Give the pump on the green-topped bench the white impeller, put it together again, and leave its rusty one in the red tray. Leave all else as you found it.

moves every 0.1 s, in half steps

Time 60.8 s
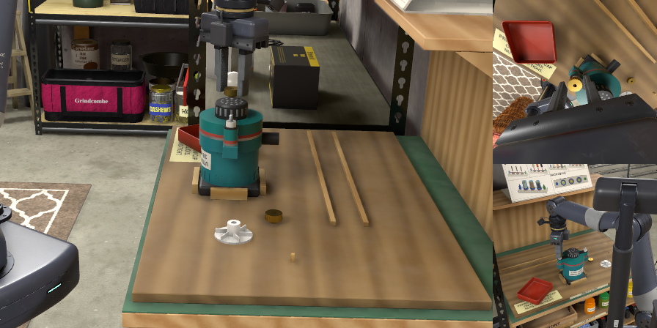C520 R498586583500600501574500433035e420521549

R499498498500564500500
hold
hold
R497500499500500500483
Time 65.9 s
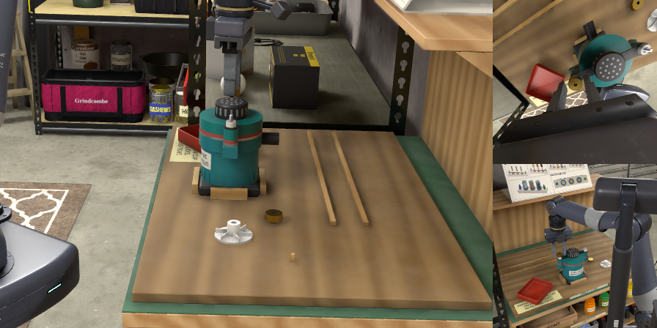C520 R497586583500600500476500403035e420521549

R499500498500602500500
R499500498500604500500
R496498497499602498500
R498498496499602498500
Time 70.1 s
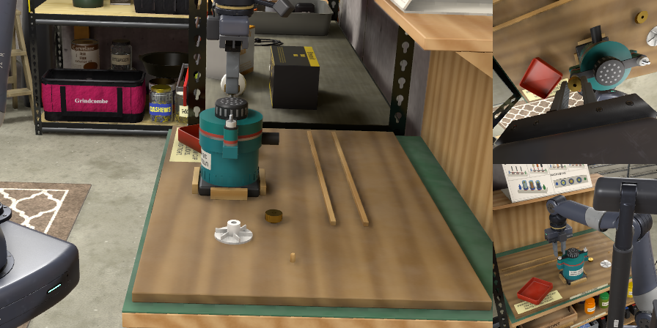C520 R497585583500600501502501400025e420521549

hold
R499480498
R500464500500502500500
R509462509500516500500
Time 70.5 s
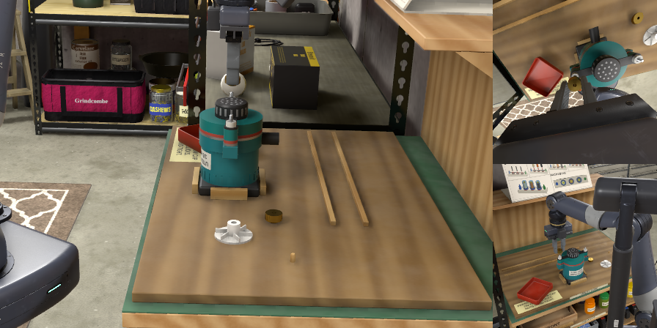C520 R498580583500600501500501400025e420521549

R524472519500530500500
R544484535500536500500
R561496549500536500500
R570512558500538500500
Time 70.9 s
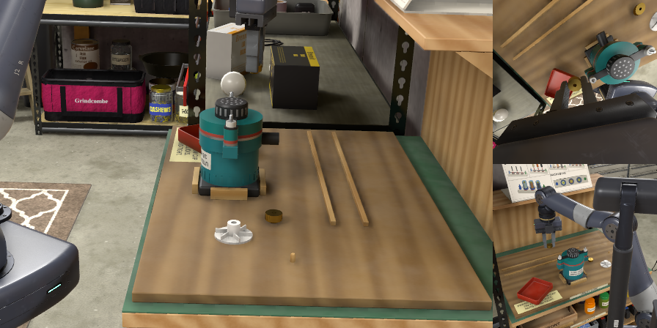C520 R509578592500600500473500404025e430527555

R569528556500538500500
R553550544500536500500
R537572530499536498500
R518590517501538497500
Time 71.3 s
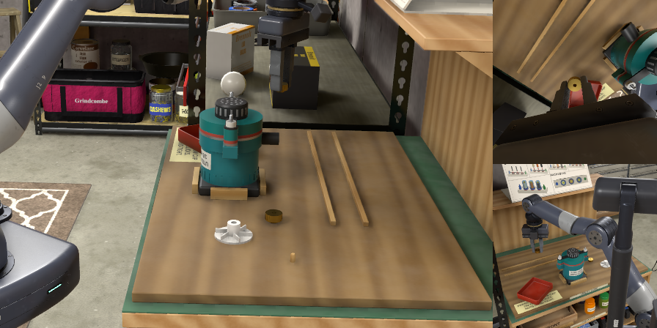C520 R520591601500600500447500415025e444537563

R506602506502536499500
R497602499502530499500
R496598497499524498500
R497582499499514498500
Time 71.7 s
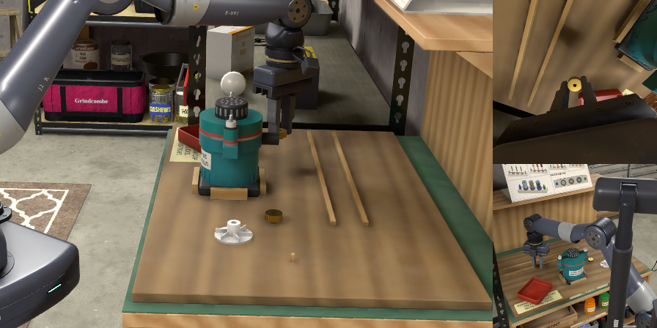C520 R520613601500600500430500428025e445539564

R497562499500504500500
R499538498
R499522498
hold
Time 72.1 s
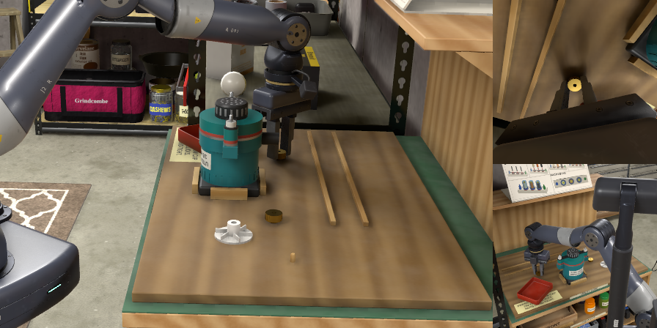C520 R520621601500600500430500429025e447540565

R497500499500500500513
hold
hold
hold
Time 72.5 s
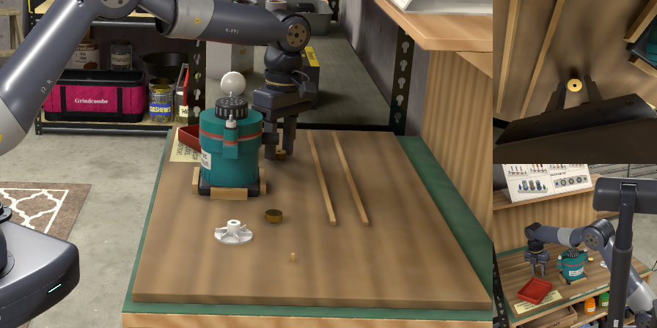C520 R520621602500600500430500429038e447540565

hold
hold
R499474498500502500500
R499444498500506500500
R499416498500516500500
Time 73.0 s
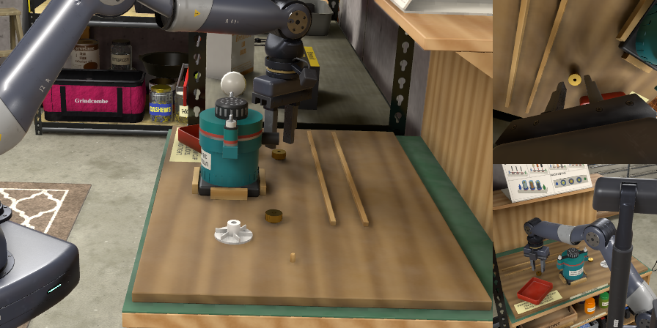C520 R520613601500600500427500431038e446539564

R497402499500526500500
R496394497500528500500
R494394494500528500540
R487402480500528500540
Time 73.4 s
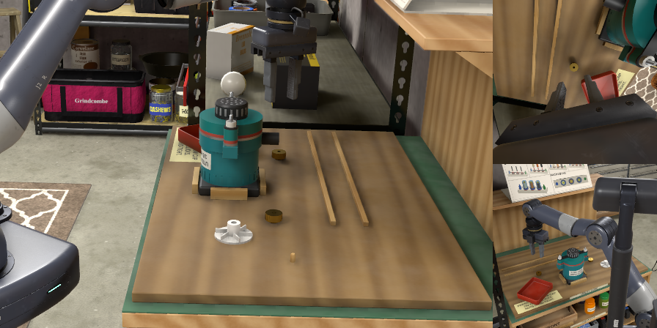C520 R519594601500600500416500446039e444537563

R477412462500530500540
R463436440500530500540
R449460423500528500540
R441480412500528500540
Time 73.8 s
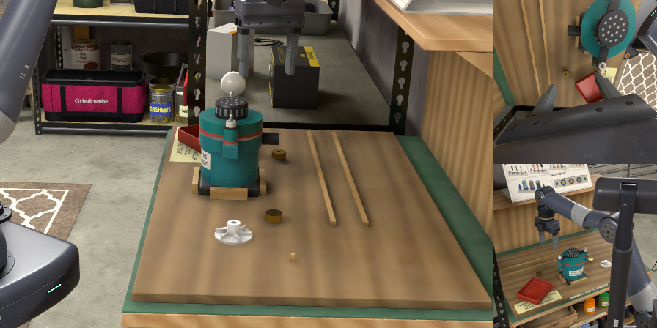C520 R512579589500600501406500465075e435529555

R441494409500528500535
R443500412500528500500
R450500425498528501500
R463506445498528501500
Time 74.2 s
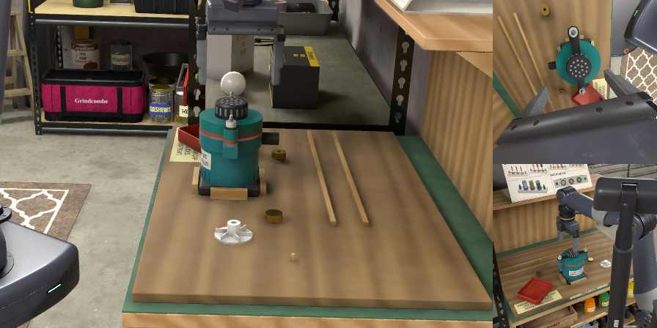C520 R499579569500600501401500489110e420521545

R476512465500526500500
R489510483500516500500
hold
hold
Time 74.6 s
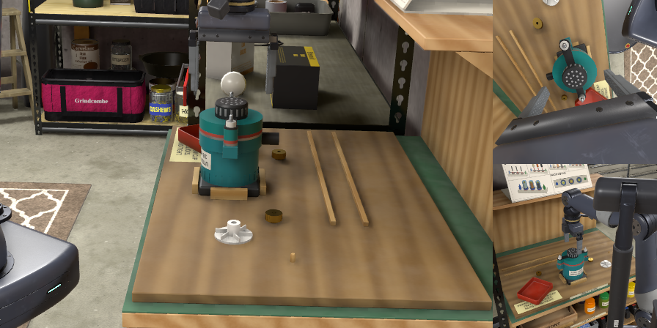C520 R497581566500600501400500499110e416519543

R499498498500500500500
R499500498
R499516498
R497534499
R497548499
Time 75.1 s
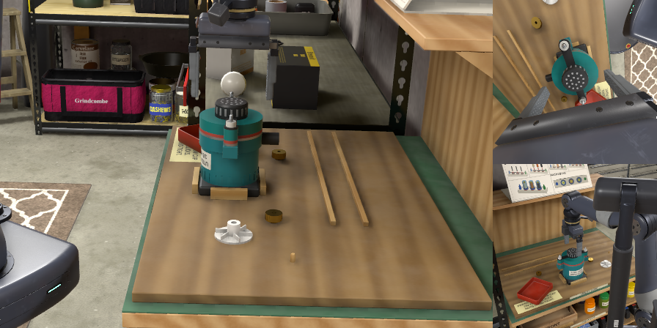C520 R498585566500600501400500499110e416520544

R499554498
R499546498
R497532499
R497524499
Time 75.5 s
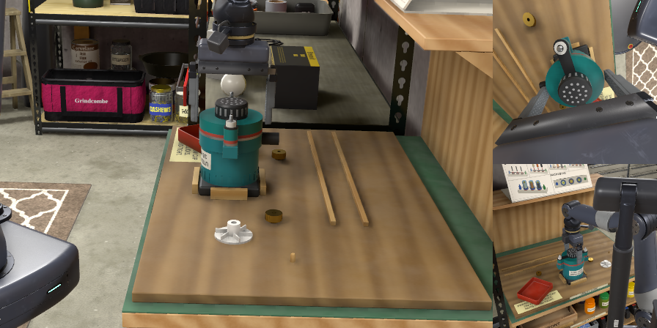C520 R498594566500600501400500499110e418520544

R499518498
R499510498
hold
hold
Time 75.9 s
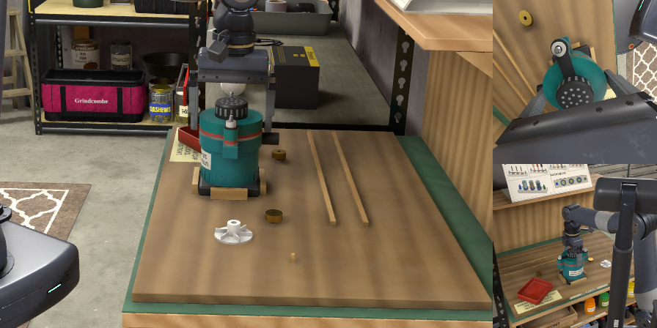C520 R498597566500600501400500499110e418520544

R497498499500500500480
hold
hold
hold
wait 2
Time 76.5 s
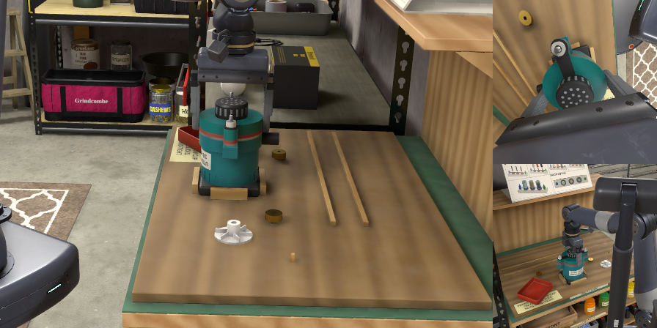C520 R498597566500600501400500499104e418520544

R499482498
R499466498
R499458498
R496454497
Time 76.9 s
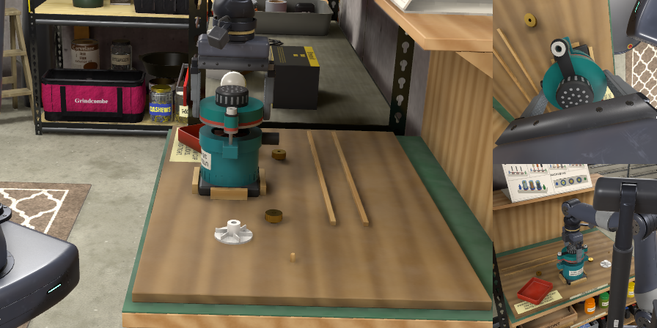C520 R498591566500600501400500499104e417520544

R499450498
R499448498
R497450490
R495456478
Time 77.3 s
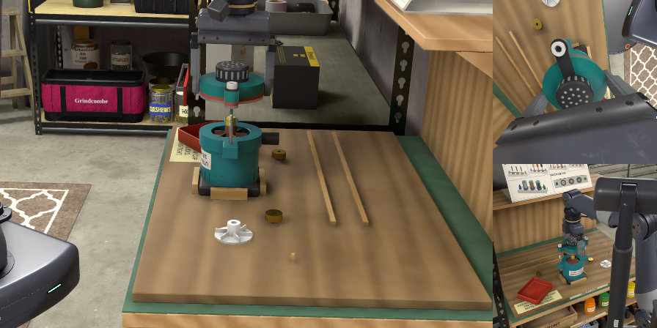C520 R497580565500600501400500499104e416519543

R491472457
R488488436
R484496416
R481496401
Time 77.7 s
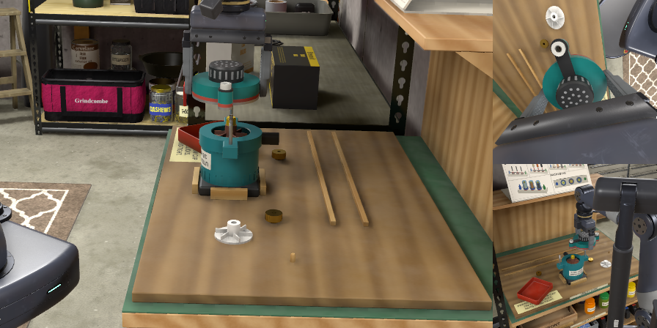C520 R495578550500600501400500499104e412518540

R479496393
R478498392
R478498389
R478498389
